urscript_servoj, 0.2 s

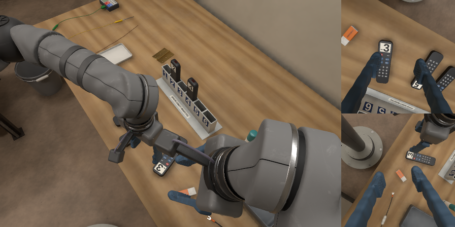R joints 92 53 -76 110 -98 103 -96, 458 -151 297, -9 42 -90, 83 52 17, 50. L joints 84 18 -88 97 121 -111 124, 486 4 133, -1 1 -100, -14 99 1, 62. Camera 354 -233 736, 37 38 -85, 70 -71 -2
servoj([1.6103, 0.9196, -1.3188, 1.9217, -1.7114, 1.8032, -1.6832]) # right
rq_move(153) # right
servoj([1.4681, 0.3103, -1.5367, 1.6999, 2.1137, -1.9454, 2.1574]) # left
rq_move(127) # left

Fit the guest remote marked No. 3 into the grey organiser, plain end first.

servoj([1.5966, 0.9316, -1.3097, 1.9198, -1.7050, 1.7851, -1.6599]) # right
servoj([1.3801, 0.2300, -1.5521, 1.6175, 1.9923, -1.8892, 2.1464]) # left
